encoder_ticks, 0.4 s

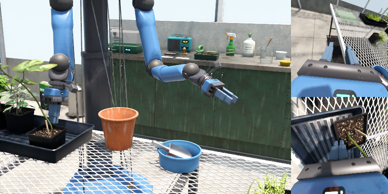R joints 11 13 104 -9 -104 120, 535 -339 119, 19 -19 -96, 69 -67 27, 5. L joints 5 18 87 -28 -42 -143, 727 346 185, 83 39 -39, 47 -88 11, 40. Torso joints 701. Camera 1764 -465 553, -89 37 -27, 38 92 1
2174,2201,3231,1945,866,3414,5,2108,2251,3033,1732,1567,416,40,701

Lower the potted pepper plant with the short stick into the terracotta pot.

2173,2200,3218,1946,879,3417,0,2108,2250,3020,1725,1578,424,40,714
